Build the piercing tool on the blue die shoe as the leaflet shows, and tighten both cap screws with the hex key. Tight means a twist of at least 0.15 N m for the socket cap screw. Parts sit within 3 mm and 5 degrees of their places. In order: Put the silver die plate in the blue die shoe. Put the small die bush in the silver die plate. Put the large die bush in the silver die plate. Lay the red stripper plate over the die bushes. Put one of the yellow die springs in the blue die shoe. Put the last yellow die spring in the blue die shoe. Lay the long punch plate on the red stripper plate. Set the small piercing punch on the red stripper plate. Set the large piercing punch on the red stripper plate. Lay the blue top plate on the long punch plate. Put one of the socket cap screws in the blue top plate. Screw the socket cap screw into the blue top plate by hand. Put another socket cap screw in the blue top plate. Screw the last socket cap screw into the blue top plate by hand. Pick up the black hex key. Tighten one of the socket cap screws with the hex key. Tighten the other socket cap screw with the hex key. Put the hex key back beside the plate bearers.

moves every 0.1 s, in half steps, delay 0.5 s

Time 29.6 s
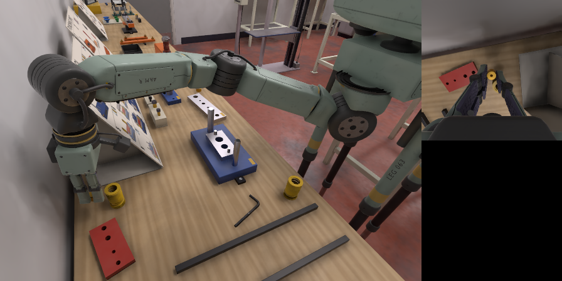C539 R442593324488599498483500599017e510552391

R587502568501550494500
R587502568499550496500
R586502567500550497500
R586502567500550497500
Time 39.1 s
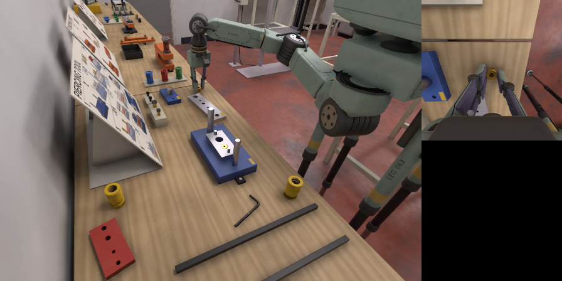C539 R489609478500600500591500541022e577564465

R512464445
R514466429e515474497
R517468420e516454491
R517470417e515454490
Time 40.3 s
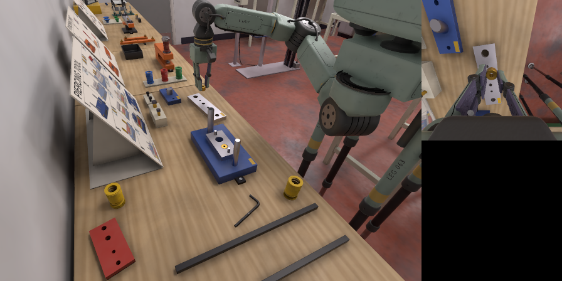C539 R495592448499600501591500541022e583549462

R516474418e474498494
R516472418499502498500e469494490
R517472420e468492489
R516474418e464492487
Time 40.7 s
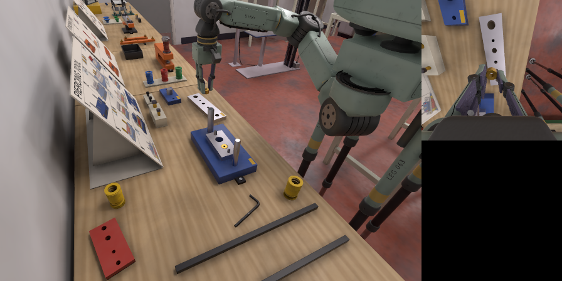C539 R498586430499600501591500541022e581545460

R516476418e460492484
R517484420e456500487
R516496418497500500500
R515518424
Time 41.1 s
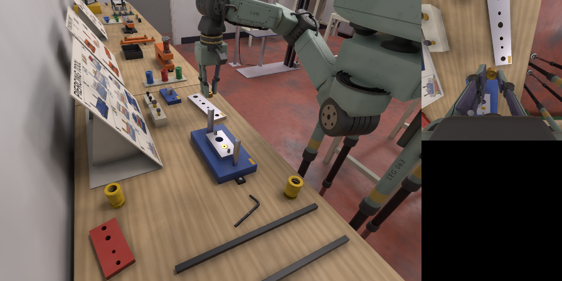C539 R501581414500600501591500540022e575544458

R514536429e462510488
R512554440e464522494
R510566451
R507562468
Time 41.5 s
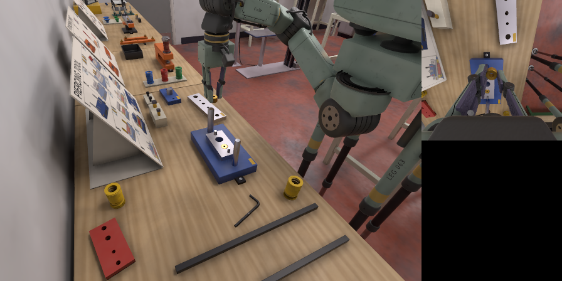C539 R505576396500600501591500540022e566542455

R505552482
R501536492
R500522497
hold
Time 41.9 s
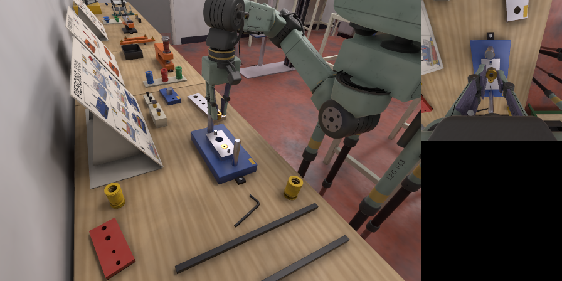C539 R507585383500600501591500540022e559545453

R501502502
R500500500
hold
hold
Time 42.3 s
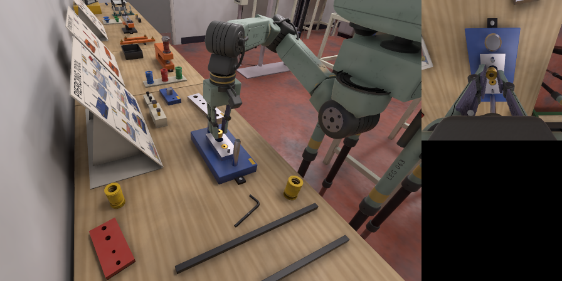C539 R508595379500600500592500540022e557548453

R501502502500498500500
R503504500501498502500
R503506500
R502508499
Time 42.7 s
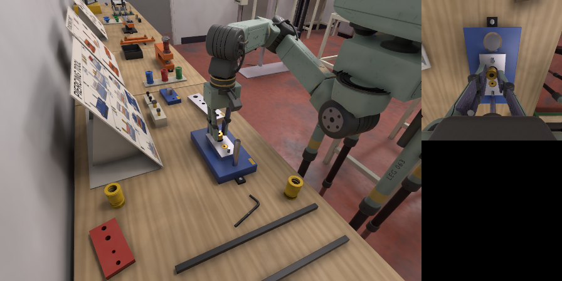C539 R508595379500600500592500540022e557548453

R502510499
R500512500
R500510500
R500506500
R500502500
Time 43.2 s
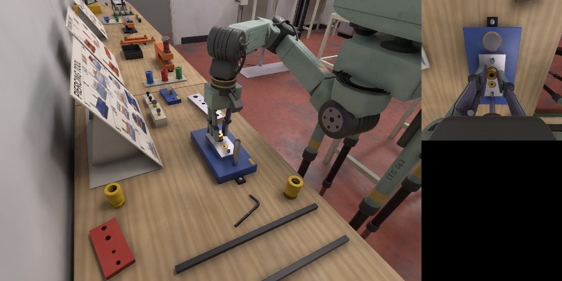C539 R508596379499600501591501541022e558549454

hold
hold
R500500500500500500510
hold
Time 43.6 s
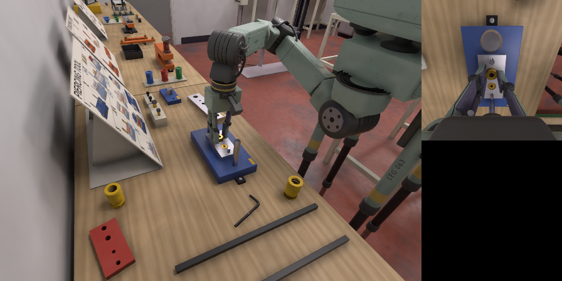C539 R508599379499600501591500541022e558550454

hold
hold
R500496500
R500490500
R497482495502498503500
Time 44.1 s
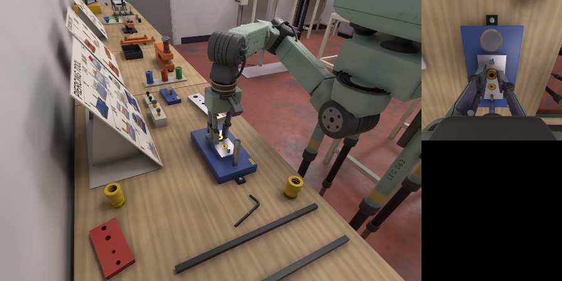C539 R508599379499600501591500541026e557550454

R490476485500498507500
R476474470499498516500
R462476453497496527500
R451482437495494535540
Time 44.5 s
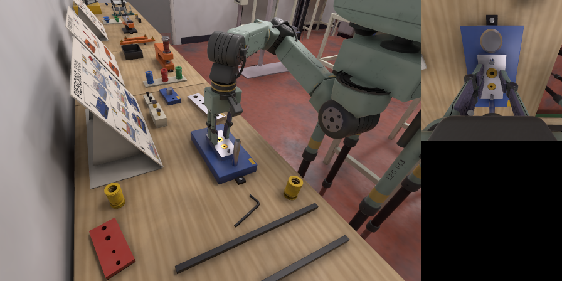C539 R508598379499600501591500541032e558549454

R441492424492492540540e451520479
R437502417489492537540e439530472
R434510414489492530539e439520465
R435512411492492520500e437504452
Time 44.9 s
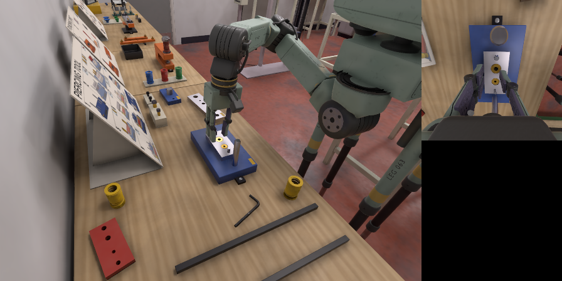C539 R505593375491600501590508542032e555546451

R439514413494492512500
R438516416495492506500
R437518417493492505500
R437518415494492502500
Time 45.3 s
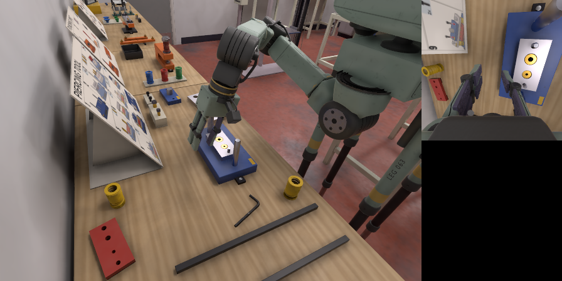C539 R493592359467594494583532546049e543549445

R438518416496494501500
R437518415499494496500
R438520416504492488500
R440520418508492477500
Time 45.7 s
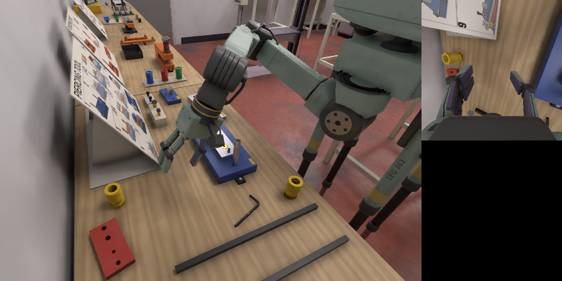C539 R480595342460591489578540549076e530550432

R439520421516494467500
R446518428518496463500
R455518436518496463500
R467516453514496471500
